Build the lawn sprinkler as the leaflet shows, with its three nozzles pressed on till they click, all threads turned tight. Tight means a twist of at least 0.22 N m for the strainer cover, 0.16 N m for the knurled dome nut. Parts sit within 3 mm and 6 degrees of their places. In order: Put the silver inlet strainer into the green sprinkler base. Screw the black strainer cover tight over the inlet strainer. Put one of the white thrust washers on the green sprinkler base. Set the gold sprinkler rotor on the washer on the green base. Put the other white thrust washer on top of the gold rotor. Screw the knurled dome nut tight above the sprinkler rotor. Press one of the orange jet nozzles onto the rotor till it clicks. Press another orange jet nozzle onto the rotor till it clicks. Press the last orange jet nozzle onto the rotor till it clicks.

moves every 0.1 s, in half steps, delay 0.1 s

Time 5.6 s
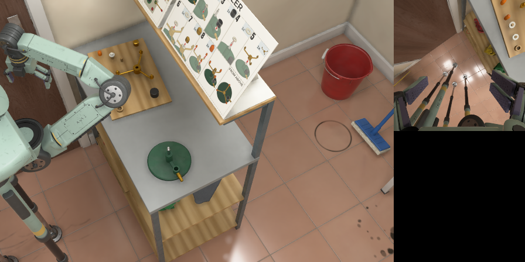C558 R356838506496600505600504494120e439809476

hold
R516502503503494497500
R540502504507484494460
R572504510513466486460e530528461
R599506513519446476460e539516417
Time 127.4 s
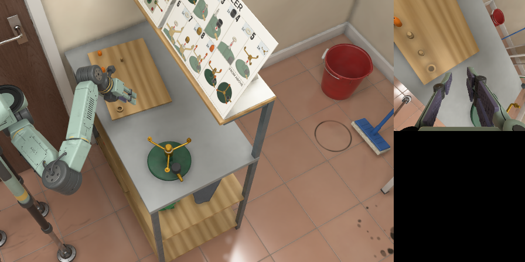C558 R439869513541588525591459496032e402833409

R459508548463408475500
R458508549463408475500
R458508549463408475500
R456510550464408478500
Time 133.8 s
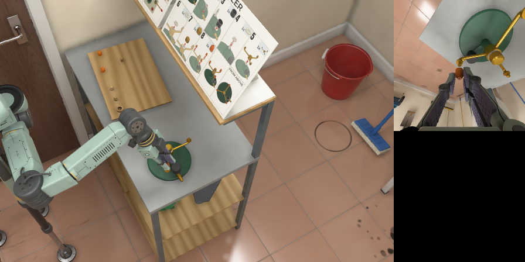C558 R480865440540591489525500597017e383830397

R501524503
R500520500
R500516500502500501500
R500516500
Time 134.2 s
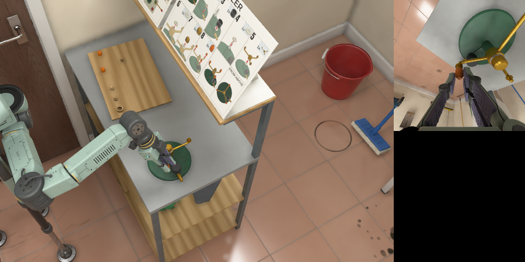C558 R480869440540591489525500597017e383832397

R499518502504500502500
R499520502504500500500
R500522500504500500500
R500524500505500502500
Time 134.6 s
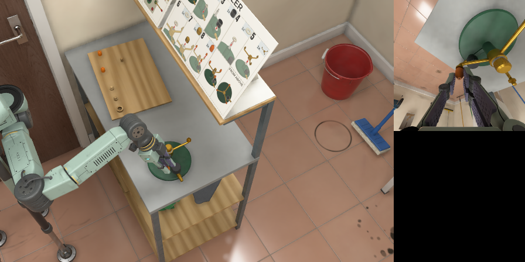C558 R480871440541591491526499597017e382834396

Re502524496
hold
R501506503497500501500
R500496504495500502500
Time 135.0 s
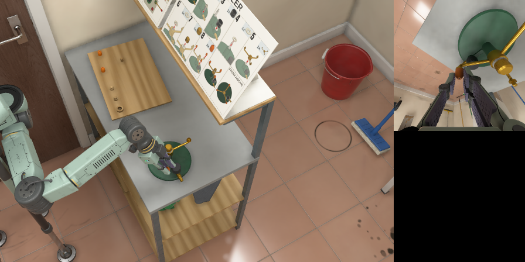C558 R480872440541591493526496597017e382837395

R500490504491500500500
R499486506491500500500
R500488504493500501500
hold
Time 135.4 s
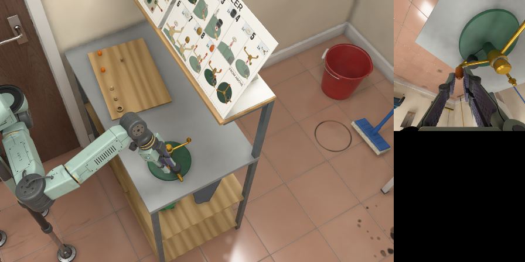C558 R480871440540591487526502597017e383834397

hold
hold
R501504498
R499508497501498498513
R499508497
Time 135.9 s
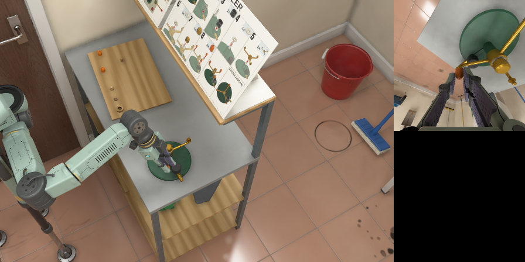C558 R480870441540591486526503597017e384833397

R501504498500500500500
hold
R500500500
hold
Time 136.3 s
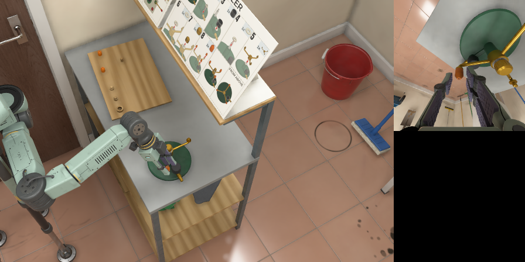C558 R480871440540591487525503597030e384834397

hold
R500482500
R498464505500498500500
R486456522500496500500
R472466542500492500503
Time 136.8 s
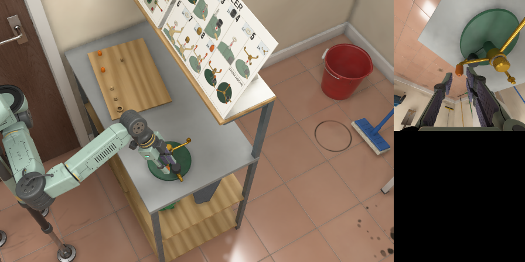C558 R480868440540591487525503597030e384832397

R457482568501486498503
R446492588501482498500
R442502597501478498500
R440506600501474498500
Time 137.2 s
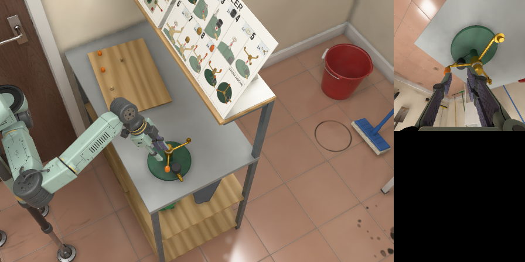C558 R472863453542590490517503599033e383829398

R439510598503472499500
R440512596503472497500
R439512598502472496500
R441512599501470498500
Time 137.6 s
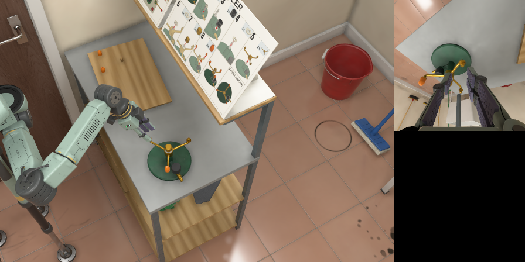C558 R461864471545589498500502600033e385829399

R441510599501468498500
R439512598500466500500
R440512596500468500500
R439512598500468500500
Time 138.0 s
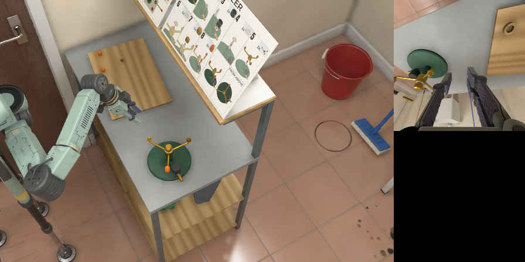C558 R447867493546588509476503597033e391828403

R439512598500466500500
R440512596499466502500
R439510598499466502500
R439510598498468504500
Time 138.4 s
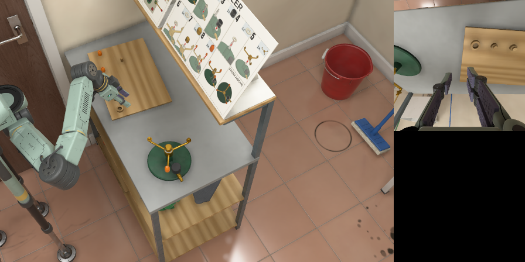C558 R435870513543588519454503589033e402826412

R437512599498468504500
R437512597500470504500
R437512597500470504500
R440512596500472504500
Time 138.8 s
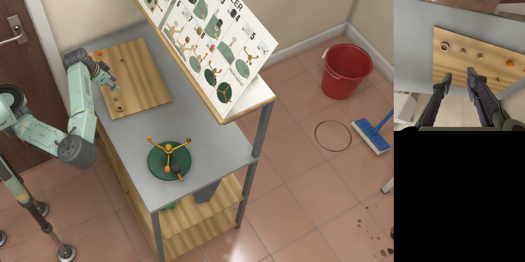C558 R424872530537589525438504578033e414822428

R442516597500474504500
R443520595503476503500
R446530592503478503500e536508601
R453538586503482503500e530512594
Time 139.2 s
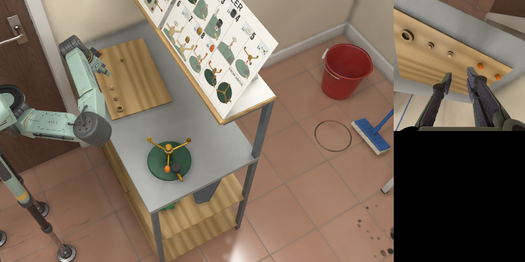C558 R410875552528591532423502564033e424819448

R470542563501486503500e522520573
R486540536
R497526512502496501500
hold
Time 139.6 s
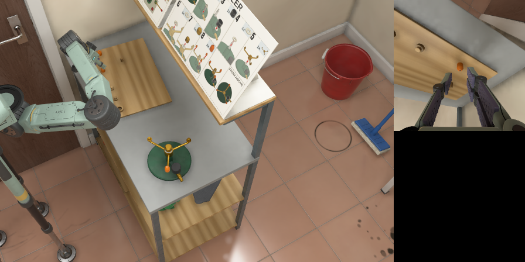C558 R403883566524591534417500556033e428822464

R500500500
hold
R502502501
R506516507
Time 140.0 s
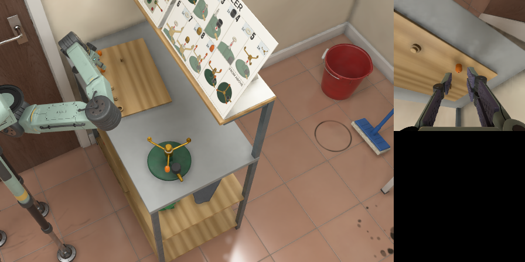C558 R403884566523591535416500555033e429823464

R510530511
R511538514
R510534513
R505520509
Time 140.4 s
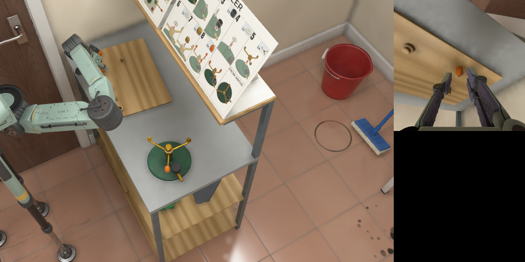C558 R405890568523591535416500555033e430826465

hold
hold
R500500500500500500467
hold
hold
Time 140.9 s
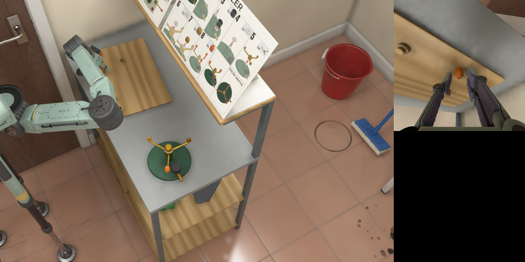C558 R405892569523591535416500555033e430827467

hold
hold
hold
hold
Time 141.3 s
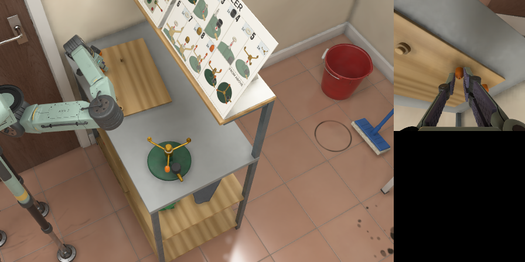C558 R405892569523591535416500555017e430827467

hold
hold
hold
R505482493500502500500
R513464486500504500500
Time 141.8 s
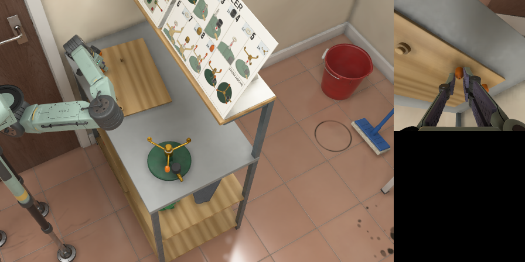C558 R405892569523591535416500555016e430827467

R536454463501508498500
R558458443501514498500
R573464425501518498500
R577472420499522497500
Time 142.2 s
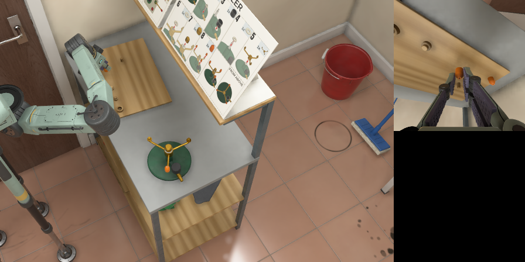C558 R412884563526590535420500560016e428824457

R580478417500524496500
R582480418500526496500
R583480416502528496500
R583480416502528496500
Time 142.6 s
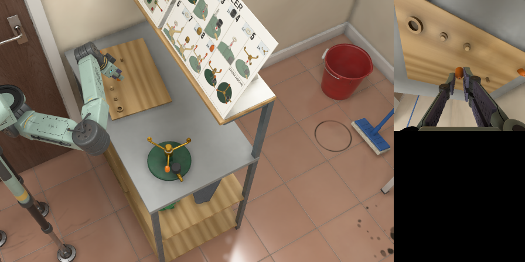C558 R428879546533589530430501572016e421823438

R580482417502530496500
R580482417501530498500
R581482416501530498500e465510450
R580482417502530501500
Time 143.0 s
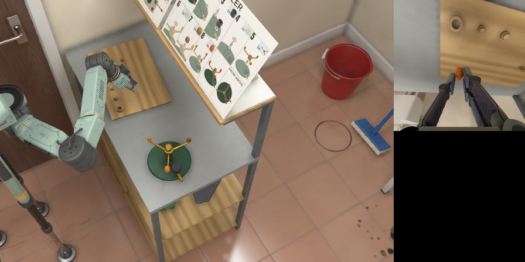C558 R445875529540588524447501585016e412824424

R581482416502530501500
R581480416501530503500
R578482417499530502500
R580482417499530502500
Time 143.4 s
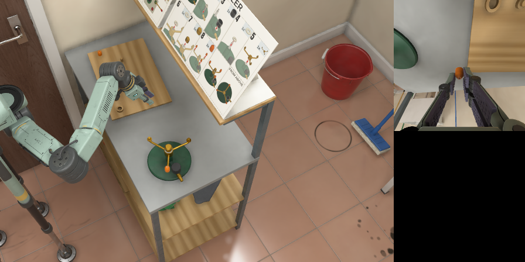C558 R461871511543589517465499594016e406826416

R581482416499528502500
R580480417499526502500
R581480416499526502500
R581482416499524502500
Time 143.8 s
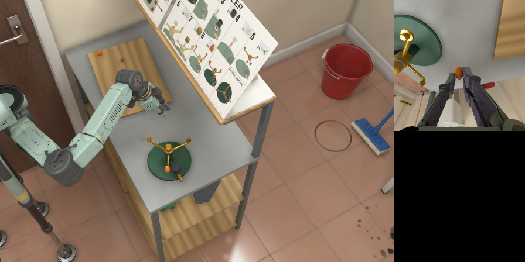C558 R478867495543590508484499599016e404825414

R578486418497520501500
R573490423497516501500
R558496438497512501500
R543502458498508499500
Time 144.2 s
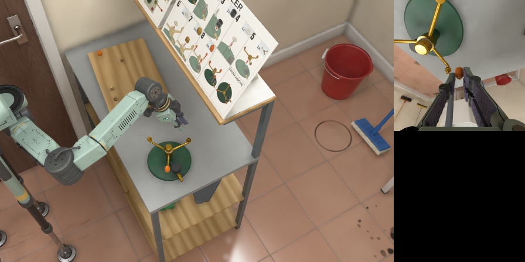C558 R494864478542591501499499600016e404824415

R521504481
hold
hold
hold
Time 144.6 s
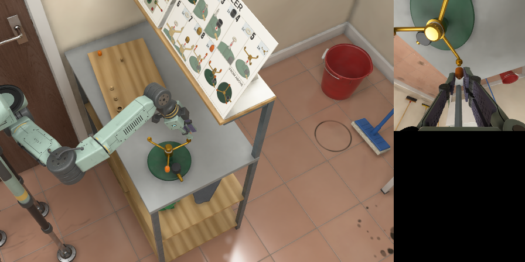C558 R499864472542591499503500600016e405825415

R500512500
R500524500
R498526499
R498520499
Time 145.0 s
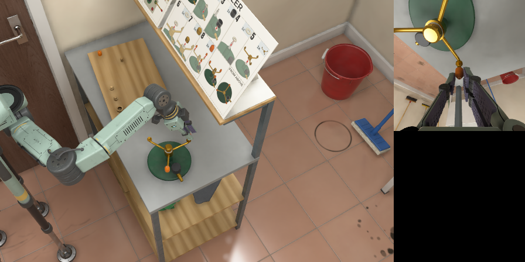C558 R499867472542591499503500600016e405826415

R500516500
R502516501501500503500
R500518500498500504500
R500520500498500505500
